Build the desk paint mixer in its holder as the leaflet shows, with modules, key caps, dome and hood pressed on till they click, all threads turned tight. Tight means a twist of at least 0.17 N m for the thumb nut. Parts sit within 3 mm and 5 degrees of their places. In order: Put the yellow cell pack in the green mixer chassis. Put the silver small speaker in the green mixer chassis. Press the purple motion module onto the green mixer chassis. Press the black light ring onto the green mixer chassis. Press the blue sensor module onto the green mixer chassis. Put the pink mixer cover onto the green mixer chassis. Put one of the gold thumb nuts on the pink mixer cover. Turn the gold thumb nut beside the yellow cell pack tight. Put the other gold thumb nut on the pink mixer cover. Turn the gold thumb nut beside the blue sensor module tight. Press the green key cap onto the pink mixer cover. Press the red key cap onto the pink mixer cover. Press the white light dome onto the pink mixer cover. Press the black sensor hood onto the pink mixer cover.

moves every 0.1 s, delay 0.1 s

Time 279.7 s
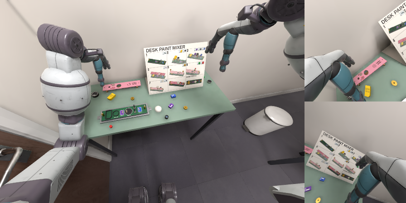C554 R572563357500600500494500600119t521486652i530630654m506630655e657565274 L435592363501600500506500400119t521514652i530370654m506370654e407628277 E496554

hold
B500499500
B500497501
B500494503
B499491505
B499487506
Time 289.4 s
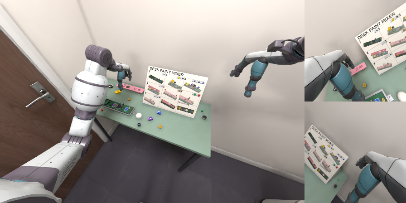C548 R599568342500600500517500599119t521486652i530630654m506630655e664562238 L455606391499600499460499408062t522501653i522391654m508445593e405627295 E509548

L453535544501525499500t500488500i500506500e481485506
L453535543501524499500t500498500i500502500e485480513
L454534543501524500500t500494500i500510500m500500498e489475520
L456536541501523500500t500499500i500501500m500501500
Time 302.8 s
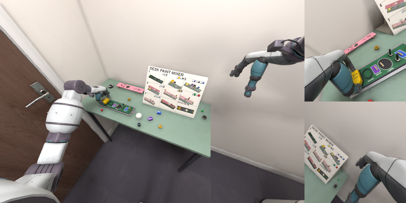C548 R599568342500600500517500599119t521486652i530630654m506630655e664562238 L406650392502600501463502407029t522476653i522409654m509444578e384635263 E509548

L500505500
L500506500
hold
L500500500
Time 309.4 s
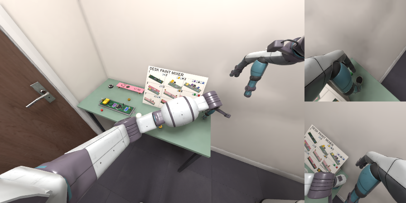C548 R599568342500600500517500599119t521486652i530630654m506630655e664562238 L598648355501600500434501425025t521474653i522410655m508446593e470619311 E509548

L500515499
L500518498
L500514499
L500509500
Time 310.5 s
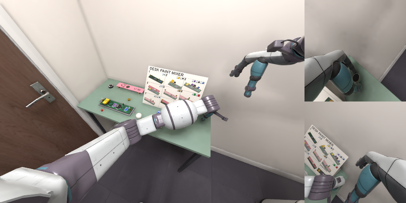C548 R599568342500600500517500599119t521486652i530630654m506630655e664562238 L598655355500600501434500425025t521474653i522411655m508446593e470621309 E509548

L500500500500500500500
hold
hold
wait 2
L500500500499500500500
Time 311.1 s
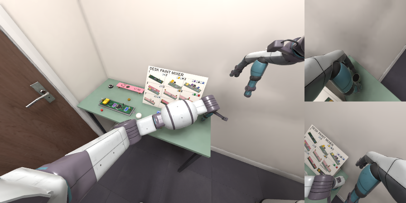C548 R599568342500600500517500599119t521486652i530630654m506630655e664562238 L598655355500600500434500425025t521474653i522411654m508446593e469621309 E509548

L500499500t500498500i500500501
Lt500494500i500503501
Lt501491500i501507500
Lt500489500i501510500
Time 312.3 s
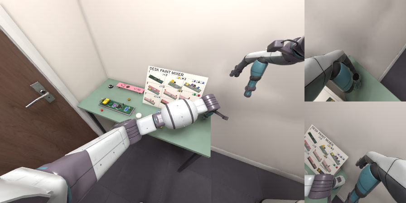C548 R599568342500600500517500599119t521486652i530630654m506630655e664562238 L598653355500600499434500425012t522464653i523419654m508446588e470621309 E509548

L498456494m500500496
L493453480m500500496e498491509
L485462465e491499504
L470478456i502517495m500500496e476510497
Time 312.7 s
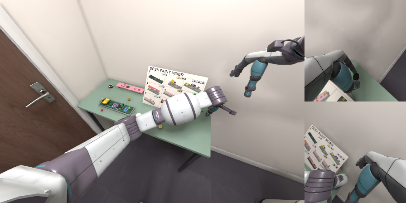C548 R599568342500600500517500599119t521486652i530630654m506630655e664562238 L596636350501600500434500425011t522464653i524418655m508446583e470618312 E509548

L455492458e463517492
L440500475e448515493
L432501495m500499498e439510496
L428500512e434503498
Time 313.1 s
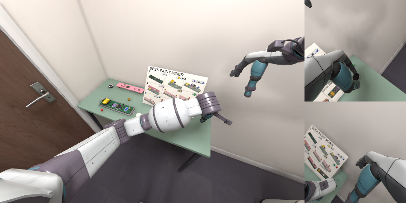C548 R599568342500600500517500599119t521486652i530630654m506630655e664562238 L577633337501600501434501425012t522464653i524418655m508446580e456623311 E509548

L429501518499500501500e434499497
L429501522e433495496
L429501523e433492493
L429501524e434490490
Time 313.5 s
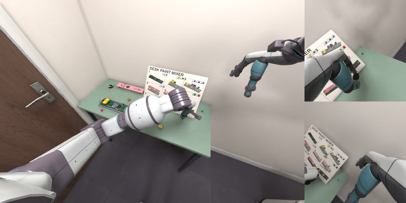C548 R599568342500600500517500599119t521486652i530630654m506630655e664561238 L549633344500600501434501425012t522464653i524418655m508445578e429623309 E509548

L430500524e436486488
L430501523e436484486
L431500523e438481483
L431500523e440479481
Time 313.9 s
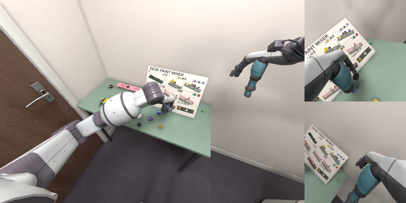C548 R599568342500600500517500599119t521486652i530630654m506630655e664561237 L521633353500600500434500425012t522464653i524418655m508445578e403619304 E509548

L431499523
L430501523
L430499524
L430500523
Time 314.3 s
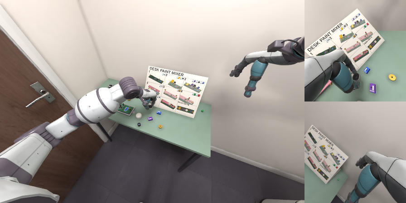C548 R599568342500600500517500599119t521486652i530630654m506630655e664562238 L497633361500600500434500425012t522464653i524418655m508445578e379610296 E509548

L431500523
L431500522
L431500523
L430500523500499501500e465466478
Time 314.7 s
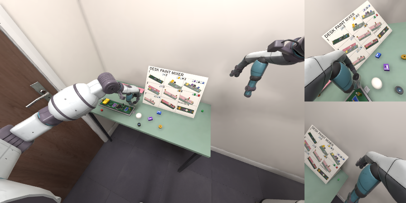C548 R599568342500600500517500599119t521486652i530630654m506630655e664562238 L470633370500600500434500425012t522464653i524418655m508445578e360598285 E509548

L431500523
L431499523
L432501522
L434505521
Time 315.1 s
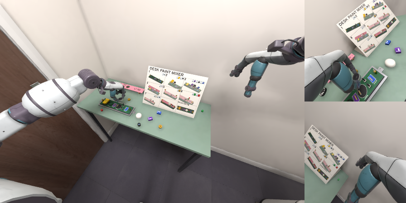C548 R599568342500600500517500599119t521486652i530630654m506630655e664562238 L439633381500600500434500424012t522464653i524418655m508445578e348585277 E509548

L441512519
L458523514t503484495
L475530508
L490528503
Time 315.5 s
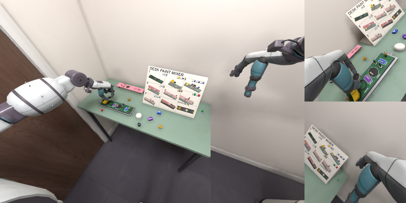C548 R599568342500600500517500599119t521486652i530630654m506630655e665562238 L418639388500600500434500424012t522464653i524418655m508445578e343580272 E509548

L497520501
L500509500
hold
hold
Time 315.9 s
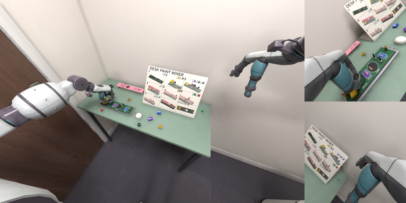C548 R599568342500600500517500599119t521486652i530630654m506630655e664562238 L416646388500600500435500424012t522464653i524418655m508445578e344582271 E509548

hold
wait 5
L500501500
L500503499500501500500
L500505499501501499500
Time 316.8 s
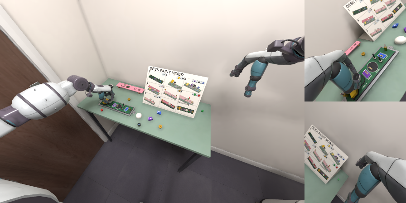C548 R599568342500600500517500599119t521486652i530630654m506630655e664562238 L416646388500600500435500424012t522464653i524418655m508445578e344582271 E509548

L500505499
L499505499
L499505498
L500505498
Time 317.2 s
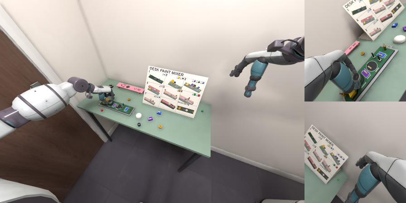C548 R599568342500600500517500599119t521486652i530630654m506630655e664562238 L416648388501600501434501425012t522464653i524418655m508445578e343583270 E509548

L500505499
L500505500
L500505500
L500505500
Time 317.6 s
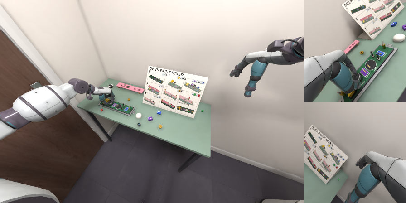C548 R599568342500600500517500599119t521486652i530630654m506630655e664562238 L416650387501600501434501425012t522464653i524418655m508445578e343583270 E509548

L500505500
L500505500
L500505500
L500505500
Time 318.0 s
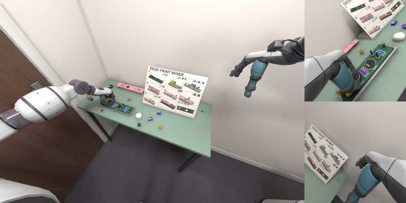C548 R599568342500600500517500599119t521486652i530630654m506630655e664562238 L416652387501600501434501425012t522464653i524418655m508445578e344584270 E509548

L500500500
L500500500500500500500
hold
hold
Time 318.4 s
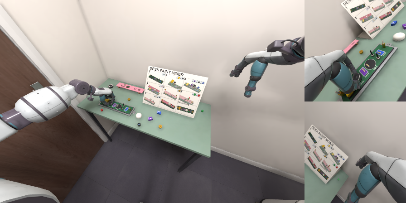C548 R599568342500600500517500599119t521486652i530630654m506630655e664562238 L417652387501600501434501425012t522464653i524419654m508445578e344584270 E509548

hold
hold
Lt503484496i502515496
L499501500t501492498i501507498
Lt499500500i500500501
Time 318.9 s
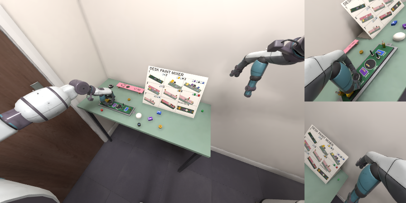C548 R599568342500600500517500599119t521486652i530630654m506630655e664562238 L416652387501600501434502425012t523465653i524419654m508445578e344584270 E509548

Lt500501500i500499500
Lt500501500
L500500500t500501500i500500499
Lt500501500i500499500
Lt500506500i499495500m500500502
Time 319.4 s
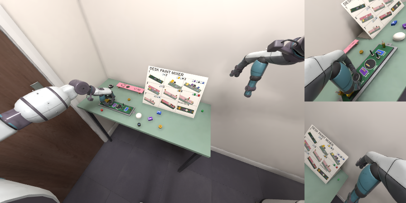C548 R599568342500600500517500599119t521486652i530630654m506630655e664562238 L416652387501600501434502425016t522467653i523417655m508445578e344584270 E509548

Lt500508500i499492500m500501507
hold
Lt499503500i499497500m500500507
Lm500500507
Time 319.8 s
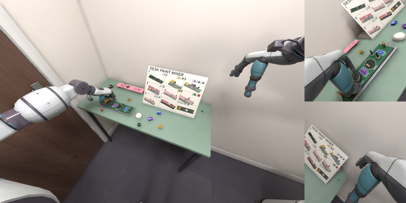C548 R599568342500600500517500599119t521486652i530630654m506630655e664562238 L416652387501600501434502425026t522474653i522409655m508446585e344584270 E509548

L500495500m500500507
L500486500m500500503
L503472499i500501500m500500503
L508460497500502500500
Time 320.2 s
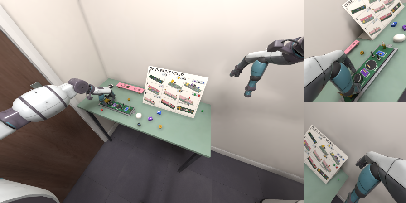C548 R599568342500600500517500599119t521486652i530630654m506630655e664562238 L416648387501600501434502425026t521474653i522409655m508446591e343583269 E509548

L521458491500505500500
L539467484500508500500
L556483477499511500500
L564493474499513500500
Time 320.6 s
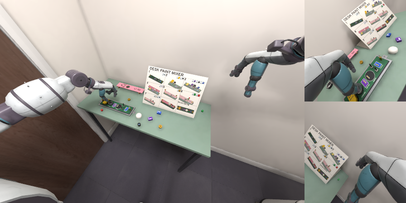C548 R599568342500600500517500599119t521486652i530630654m506630655e664562238 L427634383501600502428502430026t521474653i522410655m509446593e342579271 E509548

L566499473499514500500
L567501472499514500500
L567500472499514500500e524522522
L567500472499514500500e527522524
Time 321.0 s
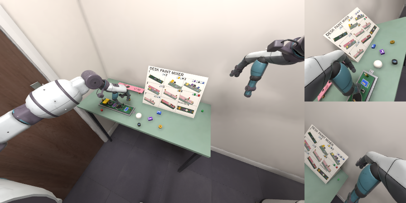C548 R599568342500600500517500599119t521486652i530630654m506630655e664562238 L453633371500600501416501445026t521474653i522410655m509446593e349588278 E509548

L567500472500514500500e530523526
L567501472499514500500
L564504473499514500500
L560511476499513499500
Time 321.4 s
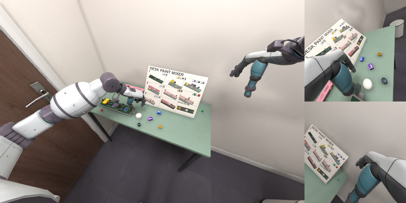C548 R599568342500600500517500599119t521486652i530630654m506630655e664562238 L480633360500600500407500462026t521474653i522410655m509446593e361597288 E509548

L547523480499510499500
L528531487500506500500
L511531494
L503525498
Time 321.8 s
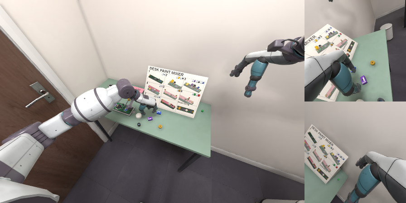C548 R599568342500600500517500599119t521486652i530630654m506630655e664562238 L496642353499600500403499474026t521474653i522410655m509446593e373606293 E509548

L500515500
hold
hold
L500500500
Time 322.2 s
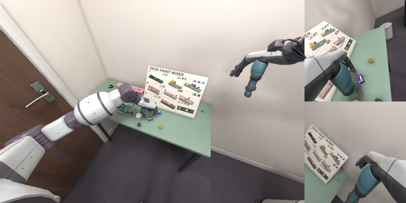C548 R599568342500600500517500599119t521486652i530630654m506630655e664562238 L496647353500600500403500474026t521474653i522410655m509446593e374609292 E509548

hold
hold
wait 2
L503508499500501500500
L505515498500502500500
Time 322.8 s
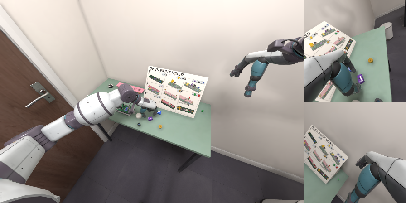C548 R599568342500600500517500599119t521486652i530630654m506630655e664562238 L496647353500600500403500474026t521474653i522410655m509446593e374609292 E509548

L504519497
L502514499
L500509499
hold
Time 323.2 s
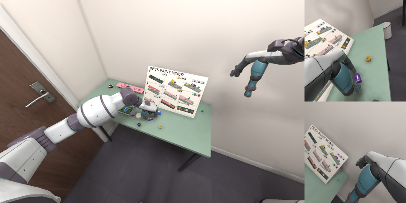C548 R599568342500600500517500599119t521486652i530630654m506630655e664562238 L498654352500600500403500475026t521474653i522410655m509446593e375611290 E509548

L500501500
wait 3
Lt500499500i500502500
Lt500496500i500505500
Lt500492500i501508500
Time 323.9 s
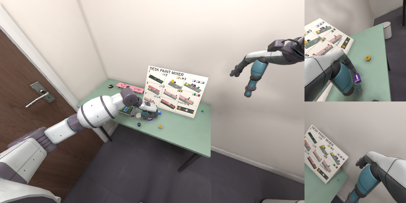C548 R599568342500600500517500599119t521486652i530630654m506630655e664562238 L498654352500600500403500475025t521474653i522410655m509446593e376611290 E509548

Lt500490500i501510500
Lt500501500i500501500
Lt500498499i500504499m500500499
Lt501494498i501507498m500501496
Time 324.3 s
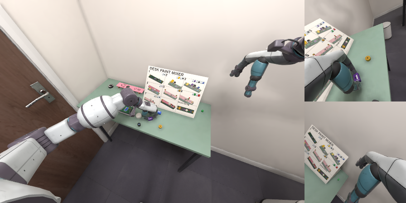C548 R599568342500600500517500599119t521486652i530630654m506630655e664562238 L498654352500600500403500475016t521468653i523417655m509446593e375611290 E509548

Lt501489498i502511498
L500498500m500500496
L500491500m500500496
L500482500i501509498m500500496
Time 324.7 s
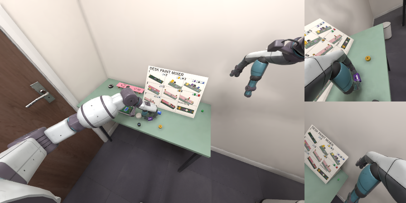C548 R599568342500600500517500599119t521486652i530630654m506630655e664562238 L498654352500600500403500475013t521467653i524420655m509446589e376611290 E509548

L499468501t501490498m500500496
L495458503499498500500m500500496
L482455509500493500500
L466464515500488500500m500500496
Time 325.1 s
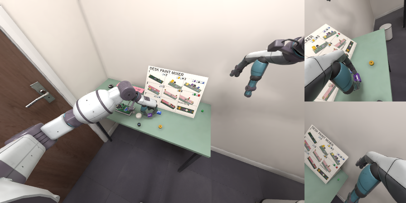C548 R599568342500600500517500599119t521486652i530630654m506630655e664562238 L496640353500600500404500474013t521466653i523420655m509446583e374608293 E509548

L450478521500482500500
L441491525500478500500
L436499527500477500500m500499498e463476473
L436500528500477500500
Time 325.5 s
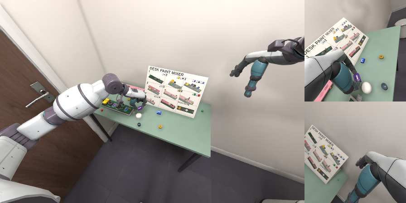C548 R599568342500600500517500599119t521486652i530630654m506630655e664562238 L477633361500600500413500450013t521466653i523420655m509446580e363600288 E509548

L436500528500477500500
L437500527501476500500
L436500528501476501500
L437501527501477501500
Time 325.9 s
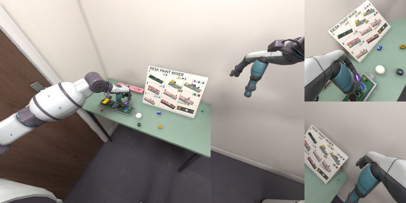C548 R599568342500600500517500599119t521486652i530630654m506630655e664562238 L451633373501600500434500425013t521466653i523420655m509445579e351590278 E509548

L441506526501479501500
L448513522501481501500
L464522516501486500500
L479529509501492501500
